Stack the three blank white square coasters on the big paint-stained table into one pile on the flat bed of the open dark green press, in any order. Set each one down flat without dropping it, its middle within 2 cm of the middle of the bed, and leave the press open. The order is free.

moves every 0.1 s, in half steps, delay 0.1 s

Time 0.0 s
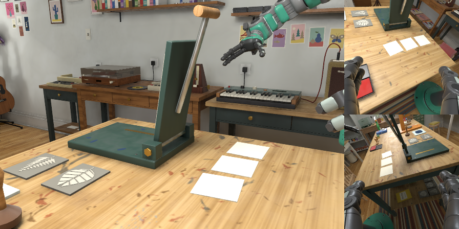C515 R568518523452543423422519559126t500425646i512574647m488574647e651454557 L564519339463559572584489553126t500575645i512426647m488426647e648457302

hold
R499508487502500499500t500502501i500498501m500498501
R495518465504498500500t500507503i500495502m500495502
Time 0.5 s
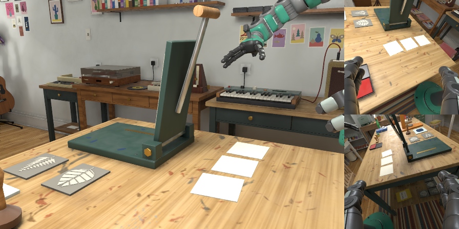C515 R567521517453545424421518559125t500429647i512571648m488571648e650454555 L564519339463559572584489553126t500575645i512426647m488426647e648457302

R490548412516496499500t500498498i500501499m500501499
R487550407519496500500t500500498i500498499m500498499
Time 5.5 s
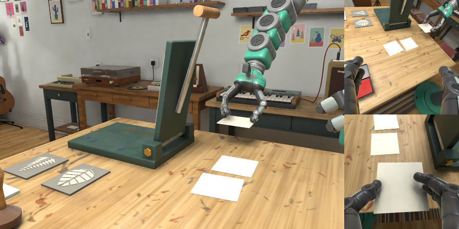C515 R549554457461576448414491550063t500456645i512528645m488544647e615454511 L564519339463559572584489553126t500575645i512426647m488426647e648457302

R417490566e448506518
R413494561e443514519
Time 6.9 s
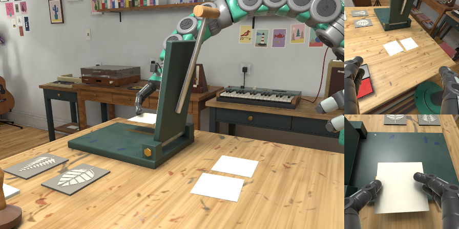C515 R483556465463576447413492549063t500456645i512528645m488544647e565473501 L564519339463559572584489553126t500575645i512426647m488426647e648457302

R460534440
R474536462
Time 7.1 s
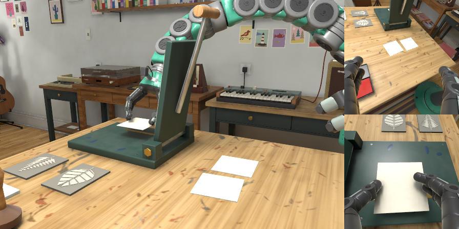C515 R477558456463576447413492550063t500456645i512528645m488544647e560477494 L564519339463559572584489553126t500575645i512426647m488426647e648457302

R486532481
R494524494
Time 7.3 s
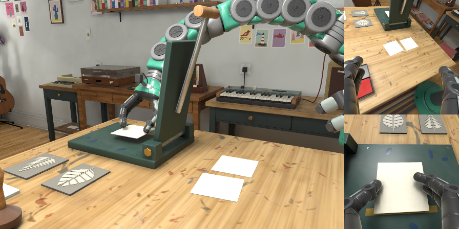C515 R474562452462576447414492550063t500456645i512528645m488544647e558481491 L564519339463559572584489553126t500575645i512426647m488426647e648457302

R499512498
hold
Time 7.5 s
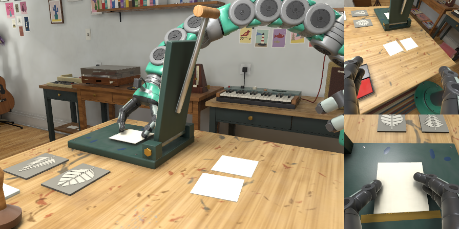C515 R473565451462576447414491550063t500456645i512528645m488544647e557483490 L564519339463559572584489553126t500575645i512426647m488426647e648457302

hold
hold
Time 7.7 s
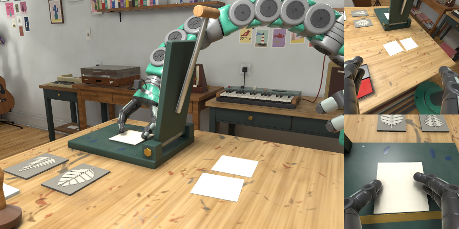C515 R474565451461576447414491551063t500456645i512528645m488544647e557483490 L564519339463559572584489553126t500575645i512426647m488426647e648457302

Rt500509500i500502501m500487499
Rt500502500i500510502m500495500
Rt500495500i500518501m500503500
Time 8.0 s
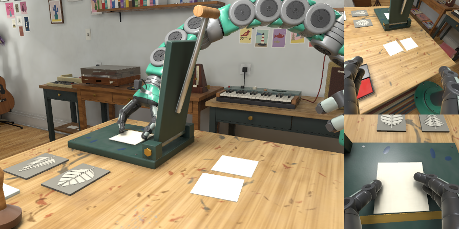C515 R474565451461576447414491551064t500456646i512529646m488544647e557483490 L564519339463559572584489553126t500575645i512426647m488426647e648457302

Rt500493500i500518500m500505500
Rt500493500m500506500
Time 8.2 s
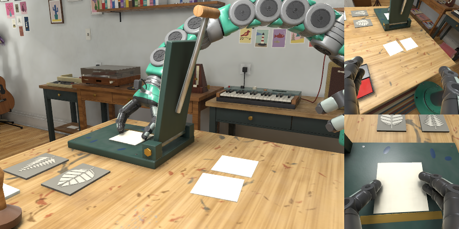C515 R474565451461576447414491551072t500454646i512541647m488545647e557483490 L564519339463559572584488553126t500575645i512426647m488426647e648457302

Rt500497500
Rm500501500
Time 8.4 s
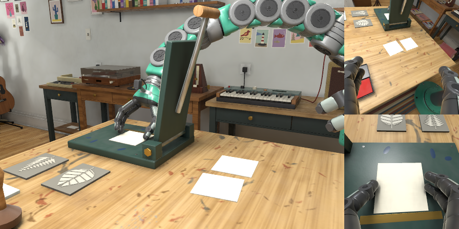C515 R474565451461576447414491551082t500449646i512548646m488549647e557483490 L564519339463559572584489553126t500575645i512426647m488426647e648457302

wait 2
R505478508t500497500i500503500m500502500
R513458520t500498500
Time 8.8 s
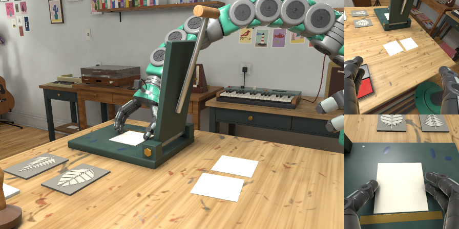C515 R474565451461576447414491551082t500450646i512549646m488549647e557483490 L564519339463559572584488553126t500575645i512426647m488426647e648457302

R529458543495500503500t500497500i500504500m500503500
R548468565492502505500
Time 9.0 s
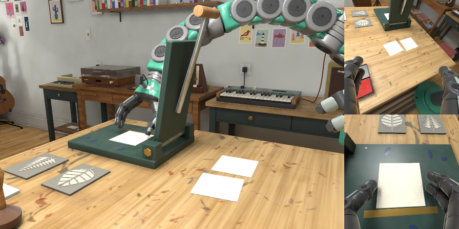C515 R475561453461576448414491551086t500448646i512551646m488551647e559480491 L564519339463559572584488553126t500575645i512426647m488426647e648457302

R560478581490502506500
R566486583490500506500
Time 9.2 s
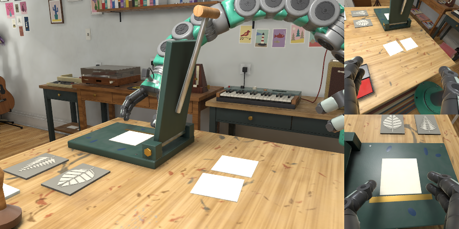C515 R480557460459573446415490552088t500447646i512553646m488552647e564476498 L564519339463559572584488553126t500575645i512426647m488426647e648457302

R579490573492500505500
R590492552493500504500
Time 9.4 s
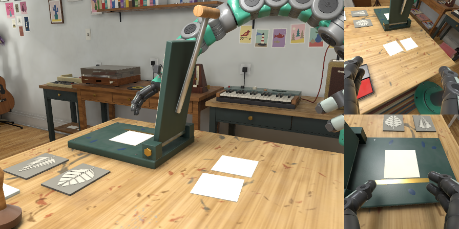C515 R487555469456569443416490553089t500446646i512553646m488552647e571473508 L564519339463559572584488552126t500575645i512426647m488426647e648457302

R601492522
R606496495
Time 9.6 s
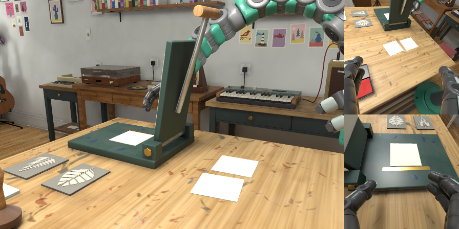C515 R496554475454567441416489554089t500446646i512553646m488552647e580471517 L564519339463559572584488552126t500575645i512426647m488426647e648457302

R603496476
R600500463501498494500
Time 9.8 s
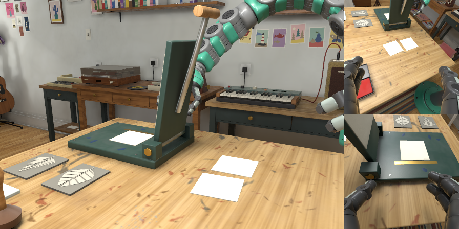C515 R508554474453566441416489554089t500446646i512553646m488552647e589468521 L564519339463559572584488552126t500575645i512426647m488426647e648457302

R596500449501496494500
R590502441504496495500
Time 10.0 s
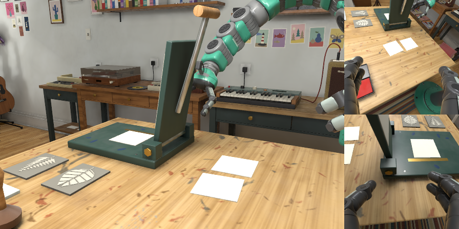C515 R519554470454567441416489554089t500446646i512553646m488552647e597465522 L564519339463559572584488552126t500575645i512426647m488426647e648457302

R583506429504496495500
R573512424504496495500
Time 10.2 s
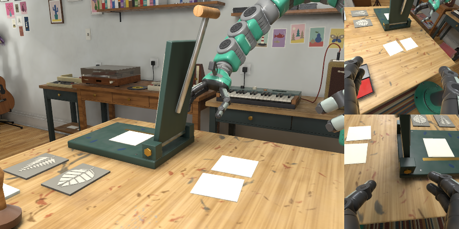C515 R528554464455568442416489553089t500446646i512553646m488552647e603463520 L564519339463559572584488552126t500575645i512426647m488426647e648457302

R561514412502496496500
R549518405502494496500
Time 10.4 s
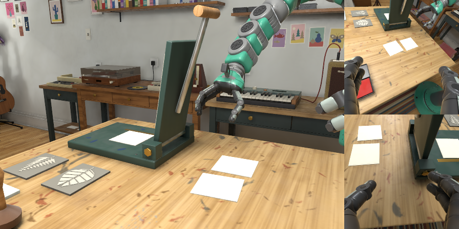C515 R536555456456569442415489552089t500446646i512553646m488552647e607462517 L564519339463559572584488552126t500575645i512426647m488426647e648457302

R531520403501494497500
R519524398501494497500
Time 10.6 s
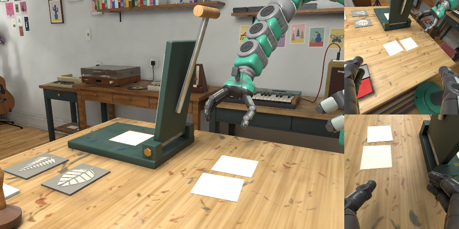C515 R542557446457570442414490551089t500446646i512553646m488552647e607463512 L564519339463559572584488552126t500575645i512426647m488426647e648457302

R506526400500494500500
R497526405500494500500
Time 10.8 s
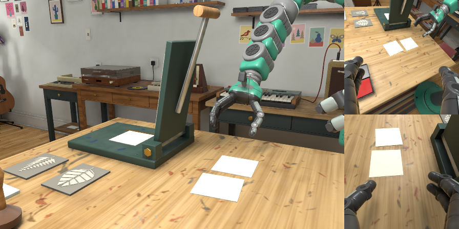C515 R544559435459570442413490549089t500446646i512553646m488552647e604465506 L564519339463559572584488553126t500575645i512426647m488426647e648457302

R494522426
R495516447498498501500
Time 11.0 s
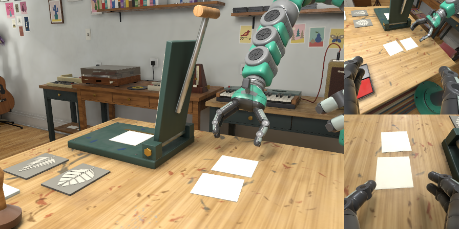C515 R544562424461570441412491546089t500446646i512553646m488552647e599468500 L564519339463559572584489553126t500575645i512426647m488426647e648457302

R497508473
R497502492
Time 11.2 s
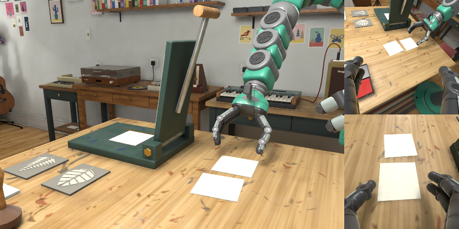C515 R543564418462570440412491546089t500446646i512553646m488552647e597470496 L564519339463559572584489553126t500575645i512426647m488426647e648457302

R498498501
hold
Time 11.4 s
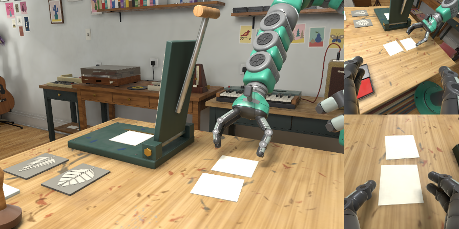C515 R543564417462570440411491546089t500446646i512553646m488552647e596471495 L564519339463559572584489553126t500575645i512426647m488426647e648457302

hold
hold
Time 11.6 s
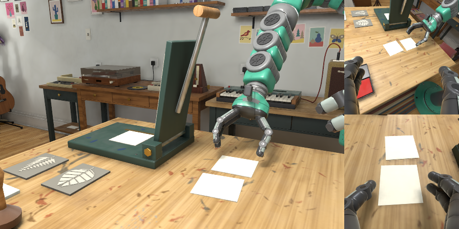C515 R543564417461570440412490546089t500446646i512553646m488552647e596471496 L564519339463559572584489553126t500575645i512426647m488426647e648457302

R494516490
R490532480
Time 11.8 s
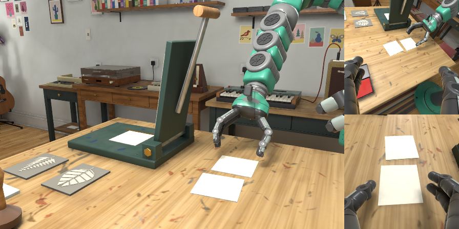C515 R543564417461570440412490546089t500446646i512553646m488552647e596471496 L564519339463559572584488553126t500575645i512426647m488426647e648457302

R492536484
R496530493
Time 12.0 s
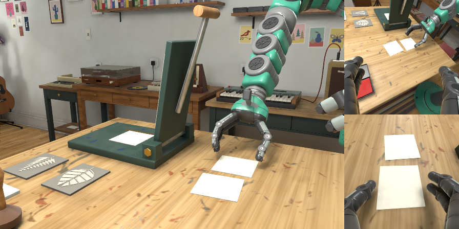C515 R542567415462570439411491546089t500446646i512553646m488552647e594475495 L564519339463559572584489553126t500575645i512426647m488426647e648457302

R499518498
hold
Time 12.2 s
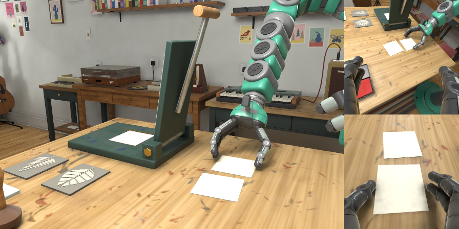C515 R541571414461570440412491546089t500446646i512553646m488552647e592478495 L564519339463559572584489553126t500575645i512426647m488426647e648457302

hold
Rt500508500i500494500m500495500
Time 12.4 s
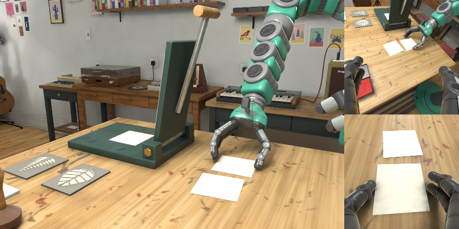C515 R541571414462570439412491546089t500446646i512553646m488552647e592479495 L564519339463559572584489553126t500575645i512426647m488426647e648457302

Rt500513500i500488500m500490500
Rt500513500i500487500m500489500
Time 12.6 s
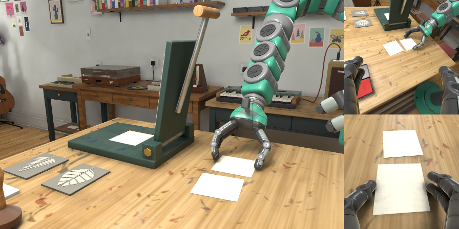C515 R541571414462570439412491546085t500448645i512550646m488550647e592479495 L564519339463559572584489553126t500575645i512426647m488426647e648457302

Ri500495500m500490500
Rt500501500i500495500m500495500
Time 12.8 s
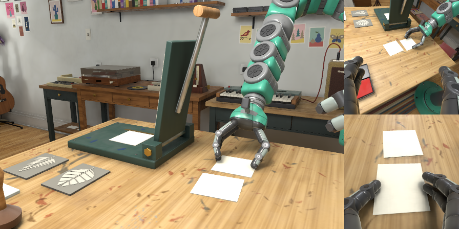C515 R541571414462570439412491546071t500455645i512542646m488545647e592479495 L564519339463559572584489553126t500575645i512426647m488426647e648457302

Rt500496500i500498500m500498500
Rt500502500i500494500m500494500
Rt500508500i500492499m500490499
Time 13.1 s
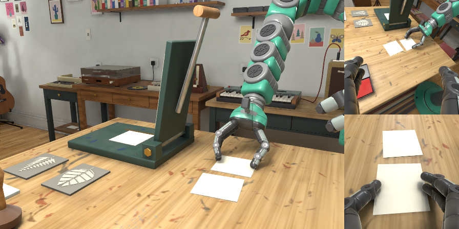C515 R541571414461570440412491546070t500455645i512540646m488544647e592479495 L564519339463559572584489553126t500575645i512426647m488426647e648457302

Rt500509500i500492499m500490499
hold
